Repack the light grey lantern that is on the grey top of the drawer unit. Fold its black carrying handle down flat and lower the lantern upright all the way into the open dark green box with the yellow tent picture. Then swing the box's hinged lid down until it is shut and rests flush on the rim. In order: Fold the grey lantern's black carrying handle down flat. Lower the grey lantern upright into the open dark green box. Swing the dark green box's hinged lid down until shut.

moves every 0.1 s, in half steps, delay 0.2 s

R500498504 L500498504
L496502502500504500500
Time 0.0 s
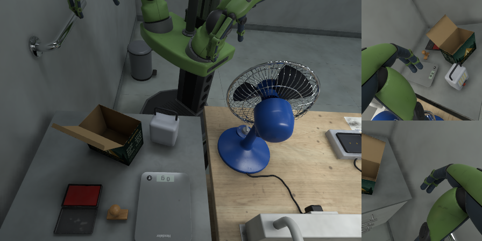C551 R442580429500600500430500429118t515472641i523610644m506610644e452513544 L541576381500600500570500571118t515527641i523390644m506390644e603522483

L492510501500510498500
L482524498500520496500
L476536498501530494500
L468546497503538494500
L464550497503542494500
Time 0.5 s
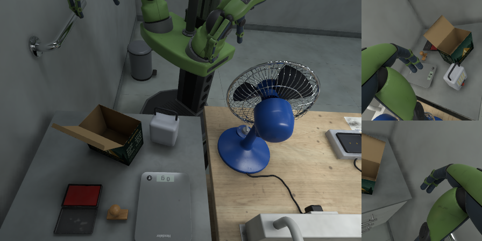C551 R442579429500600500430500428118t515472641i523610644m506610644e452513544 L540579381501600500575499566118t515527641i523390644m506390644e603522479

L462554496503544492500
L460556494501546492500
L460556494501546492500
L460556494501546492500
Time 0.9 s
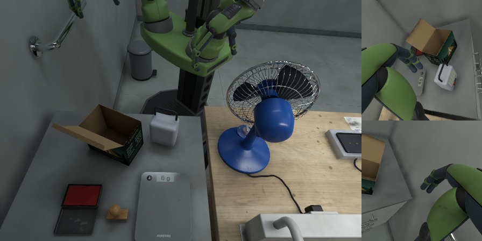C551 R442579429500600500430500428118t515472641i523610644m506610644e452513544 L534588380506600501589494545118t515527641i523390644m506390644e600521468

L462556496503546492500
L462556496503546492500
L462556496503546494500
L462556496501546494500
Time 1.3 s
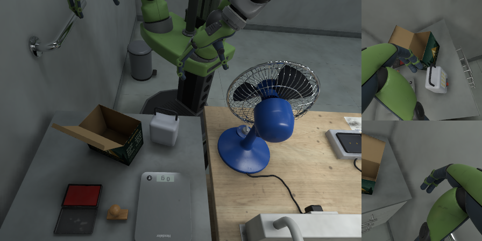C551 R442579429500600500430500428118t515472641i523610644m506610644e452513544 L527599378511599500598489518118t515527641i523390644m506390644e592519458

L464552497501544494500
L466548499501540492500
L472540499501534494500
L480532500502526496500
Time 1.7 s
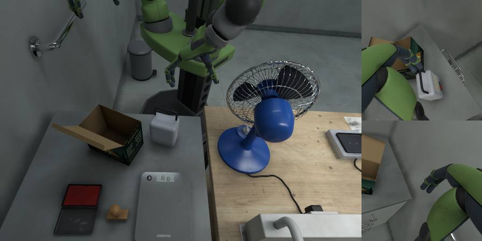C551 R442579429500600500430500428118t515472641i523610644m506610644e452513544 L521609377515599497598485490118t515527641i523390644m506390644e580518449

L488518501500516498500
hold
hold
L500498504500500500500
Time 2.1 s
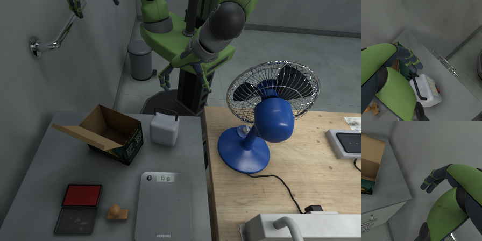C551 R442579429500600500430500428118t515472641i523610644m506610644e452513544 L517614376517599496595483476118t515527641i523390644m506390644e574518445

hold
hold
hold
hold
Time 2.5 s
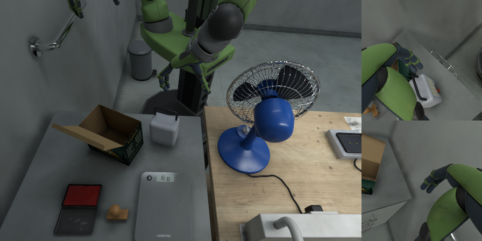C551 R442579429500600500430500428118t515472641i523610644m506610644e452513544 L517614376517598496595483475118t515527641i523390644m506390644e573518445

L501496506
hold
hold
L500496504
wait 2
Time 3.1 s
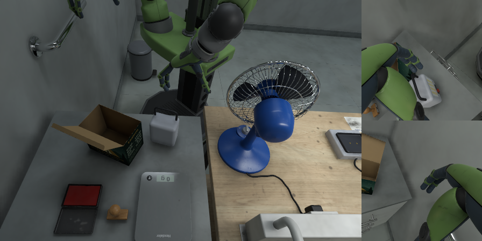C551 R442579429500600500430500428118t515472641i523610644m506610644e452513544 L517614377517598496595483475118t515527641i523390644m506390644e574518445

L500514500
L498532498
L496556496
L495566491
L494564483500502500500
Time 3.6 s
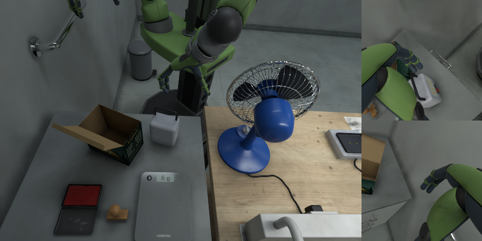C551 R442579429500600500430500428118t515472641i523610644m506610644e452513544 L517617376517599496595483475118t515527641i523390644m506390644e573518444

L493550473
L490530463
L488514457
L488506455
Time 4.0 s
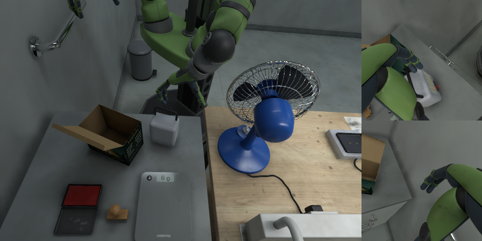C551 R442579429500600500430500428118t515472641i523610644m506610644e452513544 L516629371517598496595483475118t515527641i523390644m506390644e563520437

L488506455
L488510459
L490516463
L491520471
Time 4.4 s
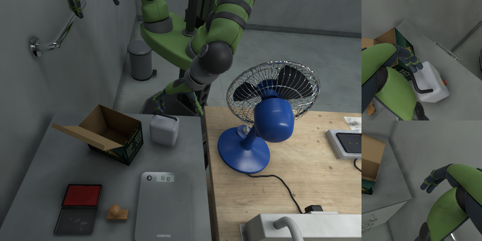C551 R442579429500600500430500428118t515472641i523610644m506610644e452513544 L514630363517599496595483475118t515527641i523390644m506390644e556522431

L494522477
L495522485
L497520492
L498514498
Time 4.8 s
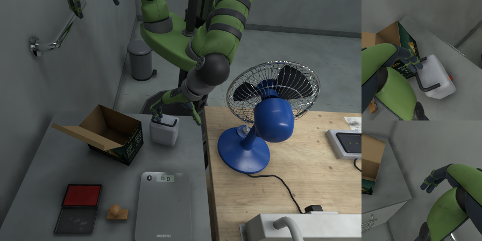C551 R442579429500600500430500428118t515472641i523610644m506610644e452513544 L512634358517599496595483474118t515527641i523390644m506390644e552525426

L500504500
L500486502
L495474506500500502500
L485472515501500506500
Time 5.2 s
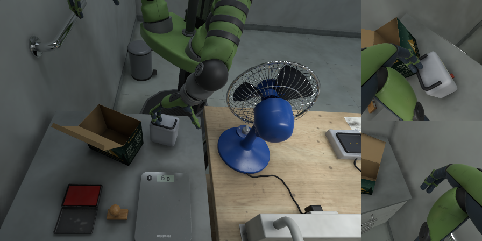C551 R442579429500600500430500428118t515472641i523610644m506610644e452513544 L512636357517599496595483475118t515527641i523390644m506390644e551526425

L473484526503500510500
L460500536504500517500
L452510542506500521500
L456512540504500520500e500500500
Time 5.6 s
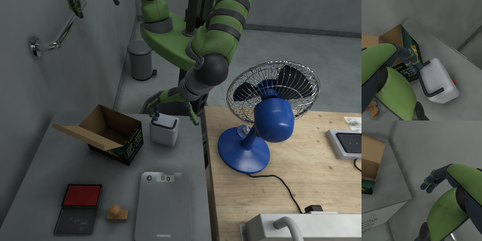C551 R442579429500600500430500428118t515472641i523610644m506610644e452513544 L508633360511599497596488474118t515527641i523390644m506390644e553525427

L465510531504500517500
L480504518
hold
L497498506500500502500
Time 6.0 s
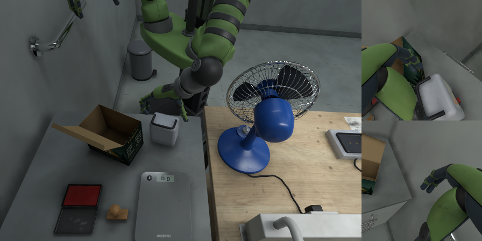C551 R442579429500600500430500428118t515472641i523610644m506610644e452513544 L501635366501600500597499474118t515527641i523390644m506390644e553525427

L500498504
hold
L500500502t500498501i500503500m500503500
L500514502t500496502i500505500m500505500
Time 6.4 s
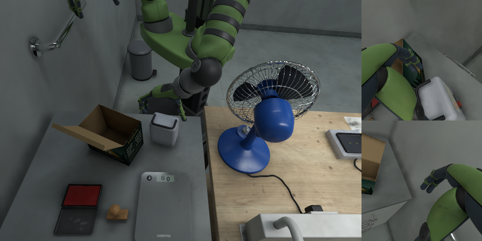C551 R442579429500600500430500428118t515472641i523610644m506610644e452513544 L500635366500600500597500474118t515527641i523390644m506390644e553525427

L500532502i500505500m500505500
L500552504500498500500t500495501i500505500m500505500
L500564502t500495501i500505500m500505500
L500560502t500494500i500505500m500505500
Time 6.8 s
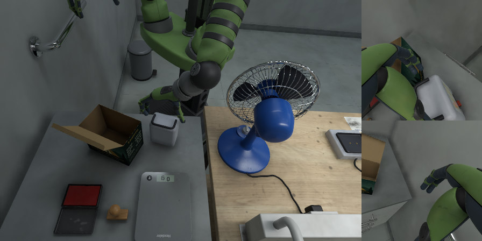C551 R442579429500600500430500428118t515472641i523610644m506610644e452513544 L500640366500600500597500474113t515523642i523396644m506395644e551526425

L502548502t500493503i500505500m500505500
L500528504498500502500t500492502i500505500m500505500
Lt500488504i500503500m500501500
Lt500488502i500505500m500502500
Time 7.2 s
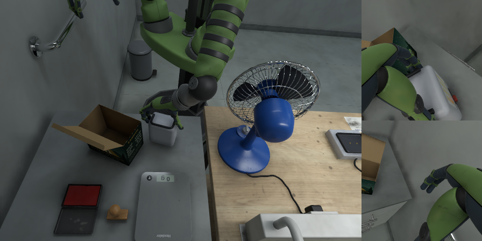C551 R442579429500600500430500428118t515472641i523610644m506610644e452513544 L500649366500600500597500475104t515519644i523400644m506400644e549529420

Li500506501m500503500
Lt500492502m500504500
Lt500492502i499507501
hold
Lt500490503i499509501m500505500
hold
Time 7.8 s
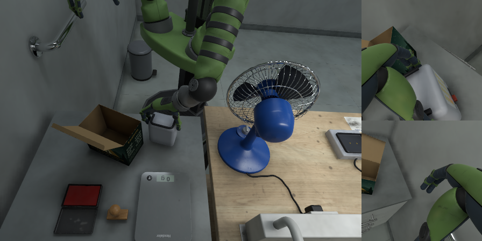C551 R442579429500600500430500428118t515472641i523610644m506610644e452513544 L500650366500600499597500475100t515516645i523400644m506400644e549529420

Lt500488503i500510501m500506500
Lt500485503
L500498502t501484503i499512500
L500484502
L500466504500502500500t500485503i499513500m500508500
L500434504t500485504i499514501
L500406504500502500500t500484504i499515501m500509500
L502384502500502500500
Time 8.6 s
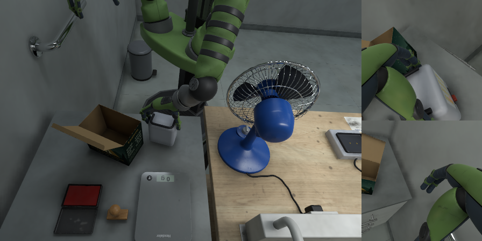C551 R442580429500600500430500428118t515472641i523610644m506610644e452513544 L500647366500600500597500475098t515513645i523401644m506400644e551528422

L500372502500504500500
L494368499500504500500
L482372498500504500500
L459390492500506500500e490492517
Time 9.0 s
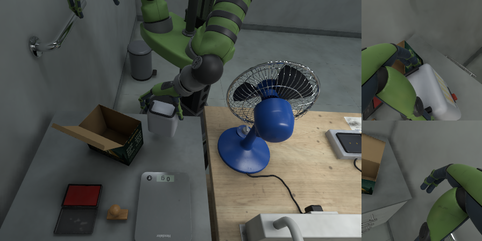C551 R442579429500600500430500428118t515472641i523610644m506610644e452513544 L500628366500600500596500473103t514517645i523399644m506398644e557522431

L435410484500508500500
L408442475500510500500
L390466469500510500500t502480504
L381488468500510500500
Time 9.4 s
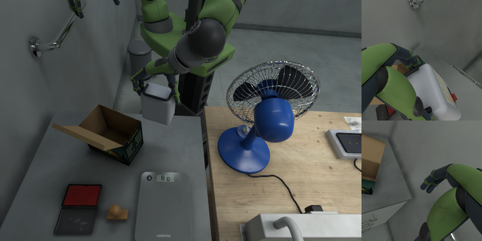C551 R442579429500600500430500428118t515472641i523610644m506610644e452513544 L492609364500600500595500469103t514516645i523399644m506398644e553522432

L379496468500510500500
L386500469500508500500
L398500472500508500500t501485503i499517500
L422498478
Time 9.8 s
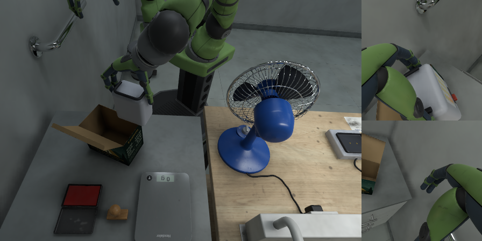C551 R442579429500600500430500428118t515472641i523610644m506610644e452513544 L472607358500600500593500463098t515512646i523399644m506399644e537529423

L443496486498504502500
L470496495
hold
hold
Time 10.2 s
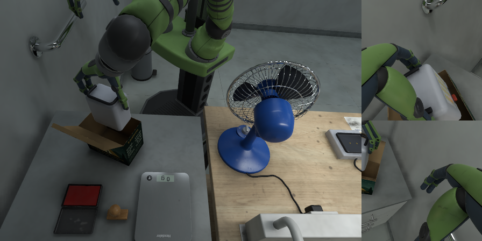C551 R442579429500600500430500428118t515472641i523610644m506610644e452513545 L458607353500600500592500460098t516513646i523400644m506399644e529535419

hold
L500512502
L500528502500502500500e486508495
L500550504
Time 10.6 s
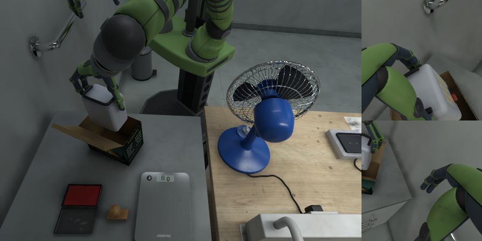C551 R442579429500600500430500428118t515472641i523610644m506610644e452513545 L457608353500600500592500460098t516513646i523400644m506399644e528535419

L500562504
L500568504
L502572502
L502572502t499485503i499517500
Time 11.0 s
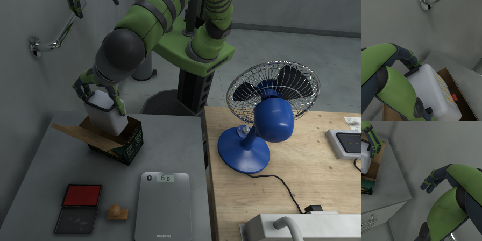C551 R442579429500600500430500428118t515472641i523610644m506610644e452513545 L457617353500600500591500459098t516513646i523400644m506399644e526537417

L500572504
L500572504
L500570504
L502570502e482526482
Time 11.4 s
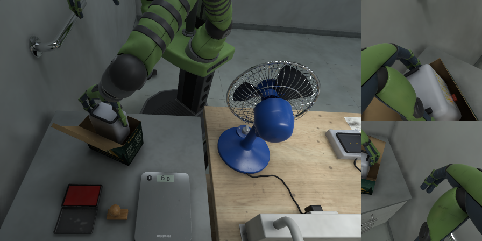C551 R442579429500600500430500428118t515472641i523610644m506610644e452513545 L457630353500600500591500459099t514513645i523400644m506399644e525540414

L502562502
L502552502
L502538504
L500526504
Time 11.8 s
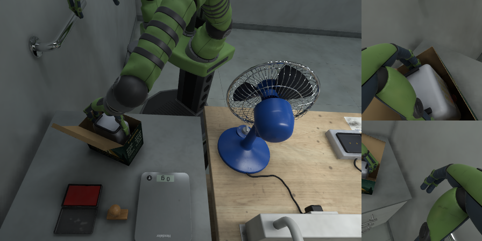C551 R442579429500600500430500428118t515472641i523610644m506610644e452513545 L457643353500600500591500459099t514513645i523400644m506399644e523544411

L500520504
L500512502
L500504502t502484504
hold
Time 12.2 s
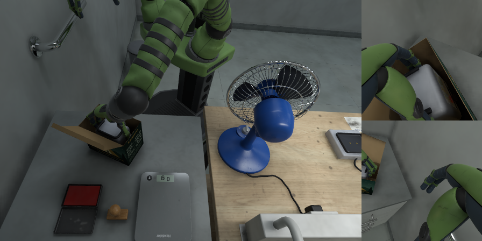C551 R442579429500600500430500428118t515472641i523610644m506610644e452513545 L457648353500600500591500459099t514514645i523400644m506399644e522546410

hold
L500504502t501489503i499508501m500505500
Lt500497501i500501500m500501500
Lt500499498i500499500m500499500
L502502502t500500498i500498500m500498500
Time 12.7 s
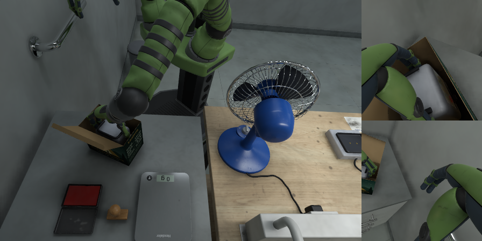C551 R442579429500600500430500428118t515472641i523610644m506610644e452513544 L457648353500600500591500459104t515518644i523400644m506399644e522546410

L502500502t500501498i500498500m500497500
L502492502i500497500m500497500
L502476502t500504500i500495500m500496500
L500458504i500497500m500499500
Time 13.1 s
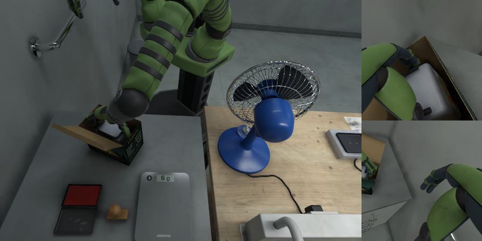C551 R442579429500600500430500428118t515472641i523610644m506610644e452513545 L457649353500600500591500459107t515519642i523397644m506396644e522546410

L500436502i500500499
L500420504500498500500t501501500
L500412500500490500500i500501500
L498410496500480500500
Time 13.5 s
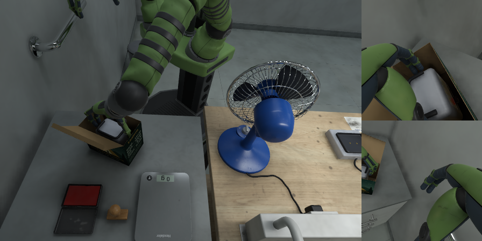C551 R442579429500600500430500428118t515472641i523610644m506610644e452513545 L457640353500600500591500460112t515522642i523395643m506395644e524543412

L497416490500468500500e509466533
L495422487500460500500
L495428487500456500500
L495432487500454500500
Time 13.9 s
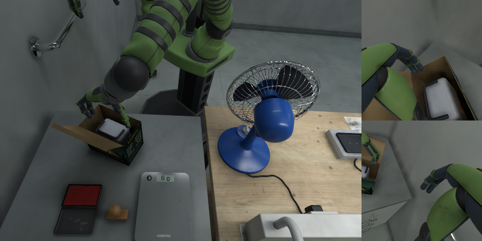C551 R442579429500600500430500428118t515472641i523610644m506610644e452513545 L457625351500600500597500475112t515523642i523395644m506395644e526536418

L496436483500454500500
L494442479500454500500
L491450471500454500500
L488460463500454500500
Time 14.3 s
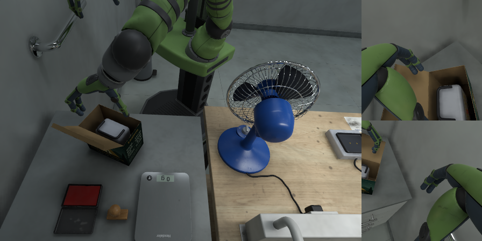C551 R442579429500600500430500428118t515472641i523610644m506610644e452513544 L456614348500600500600500503112t515523642i523395644m506395644e528531423

L487472452500454500500
L483482444498454500500
L484490442498456500500
L481496444498460500500
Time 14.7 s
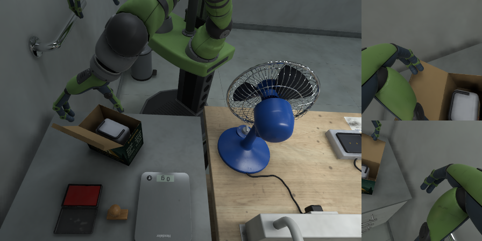C551 R442579429500600500430500428118t515472641i523610644m506610644e452513544 L453609340500600501595500531112t515523642i523395644m506395644e524532425

L487498452498468500500
L489500465498478500500e462524494
L496500482498488500500e474516497
L499498494500494500500e486508499
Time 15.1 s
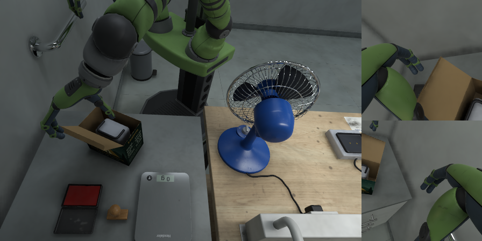C551 R442579429500600500430500428118t515472641i523610644m506610644e452513545 L451609331500600500587500550112t515523642i523395644m506395644e517536424

hold
hold
hold
L500516504
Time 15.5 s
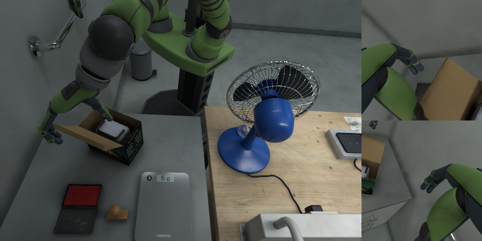C551 R442579429500600500430500428118t515472641i523610644m506610644e452513545 L450609330500600501585500552112t515523642i523395644m506395644e516536424

L502534504
L501556506
L503562506498500500500
L508550517
L513528529
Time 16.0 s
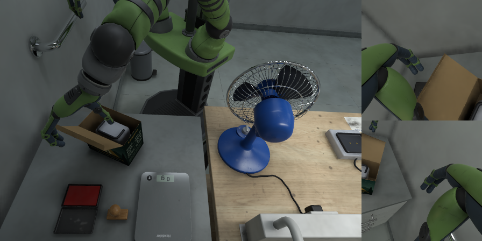C551 R442579429500600500430500428118t515472641i523610644m506610644e452513545 L450615330500600501585500552112t515523642i523395644m506395644e515537423

L520498546
L524482559
L529470569
L533466578e541450556
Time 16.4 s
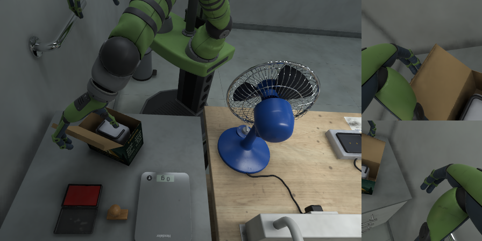C551 R442579429500600500430500428118t515472641i523610644m506610644e452513545 L453620335500600500585500552112t515523642i523395644m506395644e519533427

L534472584e547450559
L536482586e549454555
L538500586e554460547
L536514584
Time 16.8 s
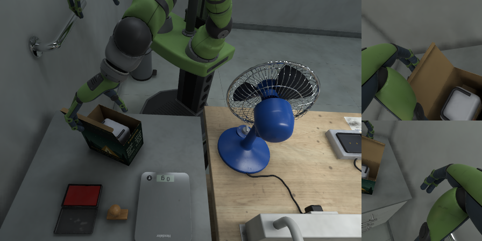C551 R442579429500600500430500428118t515472641i523610644m506610644e452513544 L458615348500600499585501552112t515523642i523395644m506395644e528524437

L534532580
L531544573
L528558563
L523566552
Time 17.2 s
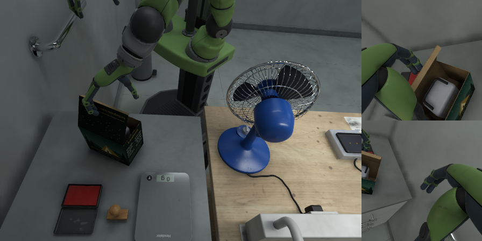C551 R442579429500600500430500428118t515472641i523610644m506610644e452513544 L465618362500600499585501552112t515523642i523395644m506395644e538518443

L516562540
L513550529
L510532521
L508522517
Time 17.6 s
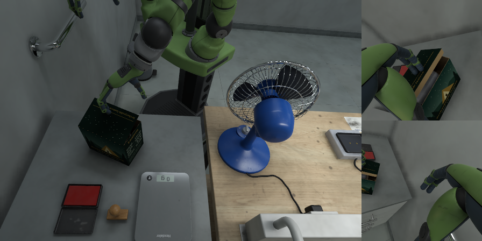C551 R442579429500600500430500428118t515472641i523610644m506610644e452513544 L468630371500600500585500552112t515523642i523395644m506395644e541518441

L505518515
L505518515m500501500
hold
Lm500502500
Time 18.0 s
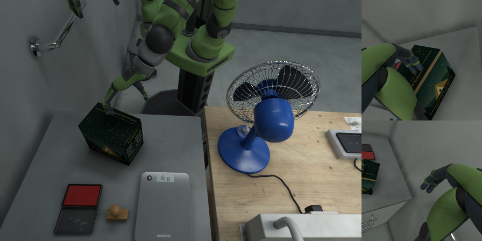C551 R442579429500600500430500428118t515472641i523610644m506610644e452513544 L470634373500600499585501552113t515523642i523395644m506394644e543519439

hold
Lm500502500
L502500502
L502498502t500502500i500498500m500500501
L500482500t500505499i500494500m500496501
L498462498i500495500m500495501
L495430493m500496500
